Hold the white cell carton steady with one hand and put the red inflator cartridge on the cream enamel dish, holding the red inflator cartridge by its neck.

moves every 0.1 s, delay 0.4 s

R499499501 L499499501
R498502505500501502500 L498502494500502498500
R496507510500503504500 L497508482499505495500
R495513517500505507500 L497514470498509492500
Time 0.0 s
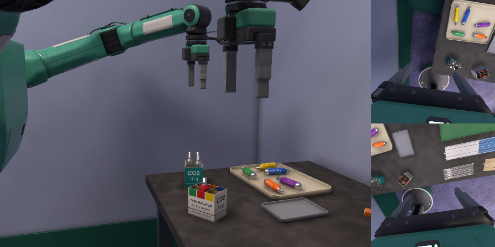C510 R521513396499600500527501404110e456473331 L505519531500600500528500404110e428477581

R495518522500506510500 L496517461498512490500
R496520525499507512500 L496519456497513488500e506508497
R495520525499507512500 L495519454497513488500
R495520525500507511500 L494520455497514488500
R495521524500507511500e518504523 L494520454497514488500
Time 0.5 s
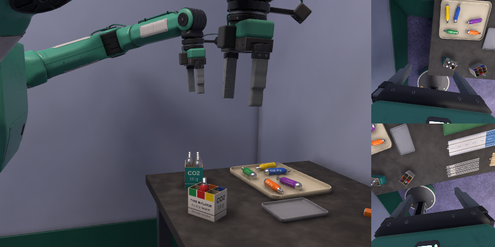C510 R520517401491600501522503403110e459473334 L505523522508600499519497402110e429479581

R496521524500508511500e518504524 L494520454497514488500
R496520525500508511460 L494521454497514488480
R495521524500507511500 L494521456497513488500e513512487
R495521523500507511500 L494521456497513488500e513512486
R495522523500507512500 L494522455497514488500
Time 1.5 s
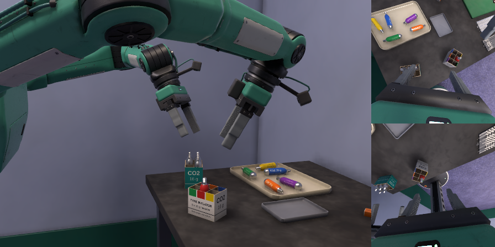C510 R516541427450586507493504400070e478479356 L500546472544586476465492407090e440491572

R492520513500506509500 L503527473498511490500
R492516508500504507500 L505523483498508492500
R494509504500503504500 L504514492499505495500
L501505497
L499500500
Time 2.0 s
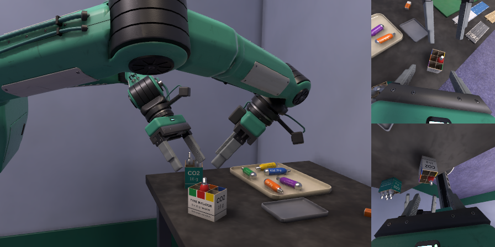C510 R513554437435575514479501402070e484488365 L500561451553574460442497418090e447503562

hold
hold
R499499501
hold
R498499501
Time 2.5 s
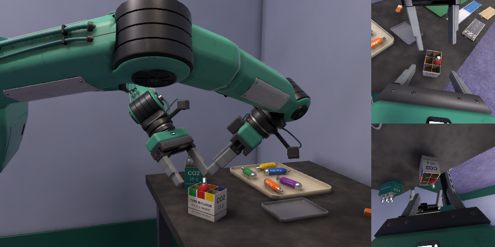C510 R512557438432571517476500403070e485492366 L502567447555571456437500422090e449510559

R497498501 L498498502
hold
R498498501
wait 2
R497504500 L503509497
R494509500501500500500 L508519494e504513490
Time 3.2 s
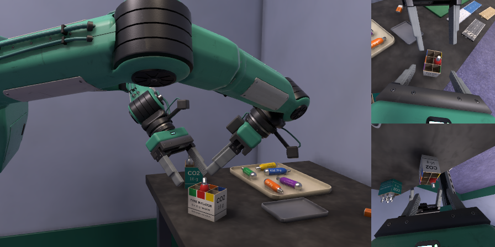C510 R511557438432571517476500403070e485492366 L502567447555571456437500422090e448510560

R493513500 L510524493e504516489
R493513500 L509523494e503515491
R493511502 L506518495e502513493
R493509502 L503511497499500499460e501511495
R495506502 L501505499500500499460
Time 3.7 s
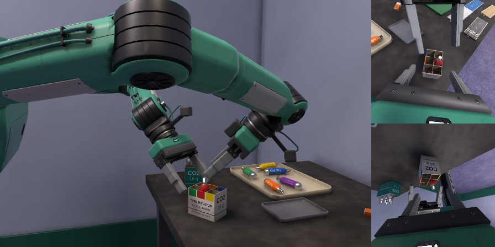C510 R510560438432571517476501403070e485493365 L504572446555571456437500422090e449513558

R497503501 L500501500500500500466
hold
hold
R498499501500500500460
R498499501500500500460 L498499501500500500496
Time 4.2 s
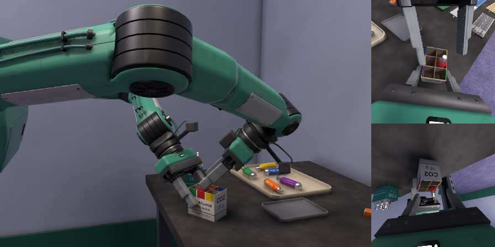C510 R507565439431571517476500403070e485495365 L507580444555571456437500422050e450519554

R499499501500500500460
R499499500500500500464
L499499500
hold
hold
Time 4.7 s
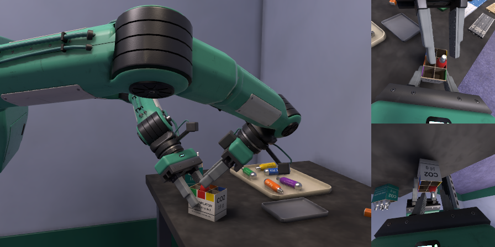C510 R507566439431571517476501403025e485496364 L507580444555571455437500422049e450519554

R499499501
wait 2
R498492501
R498484501e500492503
R499478500
R499475500
R499471500
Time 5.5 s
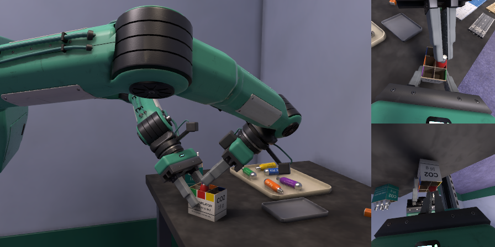C510 R507565439431571517476500403008e485496365 L507580444555571456437500422049e450519554

R499470501500500499500
R501477503499500495500
R502487506498499490500e498484504
R505492510497499486500
R509494513497499484500
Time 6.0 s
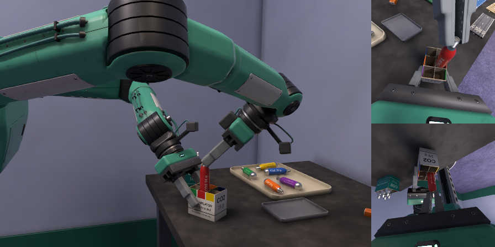C510 R507553439432571518476501403008e484491363 L507580443555571455437500422049e450519554

R513497518497499483500
R517498522497499482500
R519500526497499481500e503485525 L499499501
R522501530497498480500
R524503533496498480500
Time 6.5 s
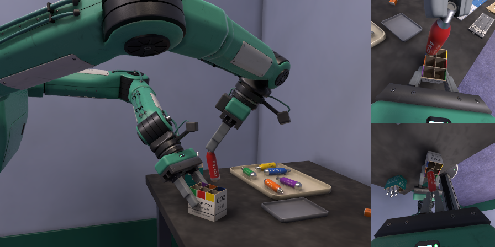C510 R511547443449585513478502403008e482482364 L507580443555571455437500422049e450519554

R525505534497499481500
R527507536497499481500
R527509536497499480500e504495542
R527511537497499480500e502496543
R527511537497499480500
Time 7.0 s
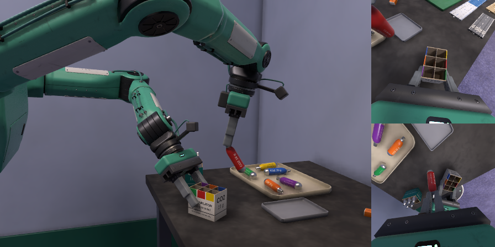C510 R523549458481598506481502402008e483475377 L507580444555571455437500422049e450519554

R527513535497499481500
R527515534497498480500e502512541
R525517533497498480500e503518538
R522518531497499480500e503523535
R520518527497499480500e502524531
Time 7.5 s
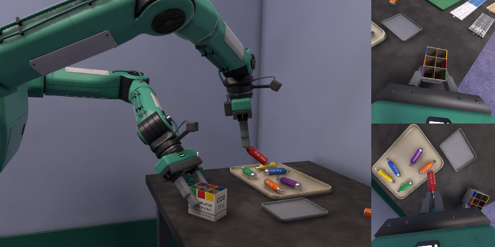C510 R538555477516599500484502401008e485472399 L507580444555571455437500422049e450519554

R518519524497499480500e502527529
R515520520497499481500e502529526
R511520515497499483500e501528521
R508518510498499487500e502528515
R505516507499500491500e501524511
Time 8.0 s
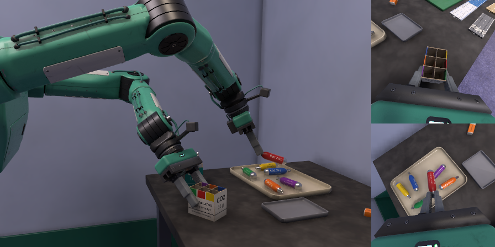C510 R552564494550587495488501401008e486480418 L507580444555571455437500422049e450519554

R502510503
R500502501500500498500
hold
hold
R499499499
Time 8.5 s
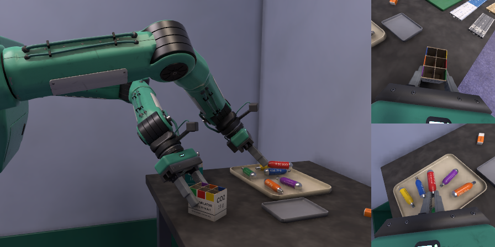C510 R557574501568572493489500401008e486493427 L507580444555571455437500422049e450519554

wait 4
R499499498
hold
hold
hold
R499505499500498500500
R500512498500497500500e503514495
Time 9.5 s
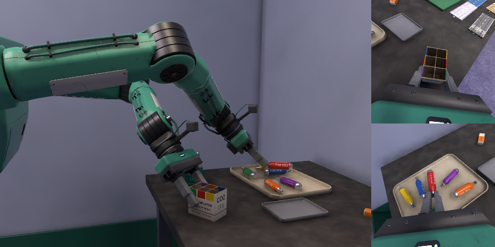C510 R557575501569572493489500401008e486494428 L507580444555571455437500422049e450519554

R500514497e504519495
R500512498500498499500e504519497
R499508499
R499505499
R499502500
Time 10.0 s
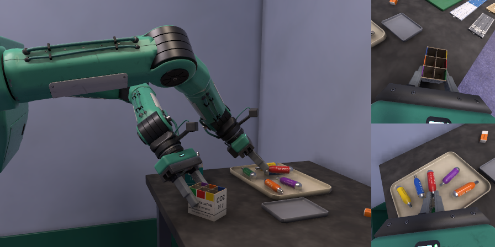C510 R557578500569572494492500400008e487496426 L507580444555571455437500422049e450519554

hold
hold
hold
R499498499500500500510
R499499499500500500509
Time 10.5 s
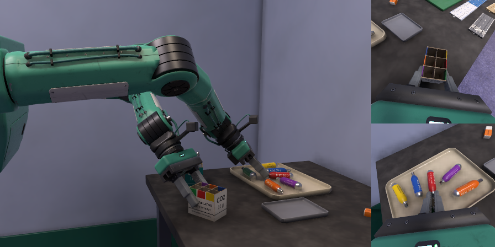C510 R557582500570572496494500400008e488500425 L507580444555571455437500422049e450519554

R499499500
hold
R499495500 L499499500500500500535
R499488499
R498481499 L498496501
R497477500 L496492502
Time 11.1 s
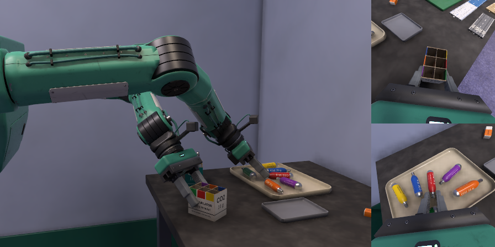C510 R557582500569572496494500400017e488500425 L507580444555571455437500422049e450519554

R496473501 L493482504
R495469501 L489470508
R493467500 L487461510e496473514
R491467500 L487454509e494467513
R491471500500500500540 L489457508e494470511
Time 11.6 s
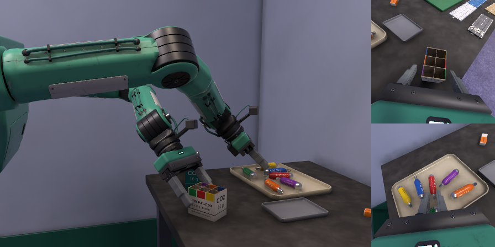C510 R557574500570572496494500400017e488496424 L506577444555571455437500422084e450518555

R492476500500500500540 L492463505e495475507
R493485500499500500540 L495477503
R496493500499501500520 L497490501
hold
hold
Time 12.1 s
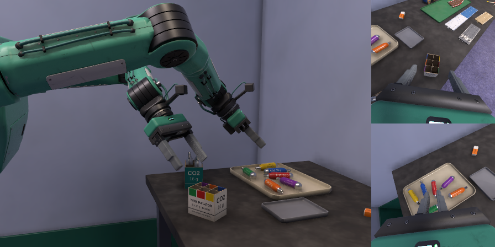C510 R553558500570572496494500400030e487486420 L501556449555570455437500422084e448504561

hold
L499499499
hold
hold
hold
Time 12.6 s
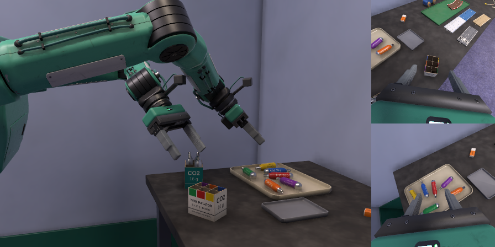C510 R552556500569572494493499400060e486484420 L500552450555571455437500422084e447500562

hold
L499499499
hold
L499499499
hold
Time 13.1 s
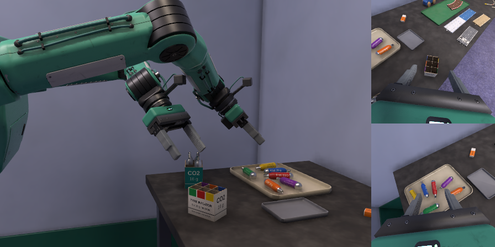C510 R552555500569572494493499400060e486484420 L500552450555571455437500422084e447500562

hold
hold
hold
hold
hold
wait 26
done
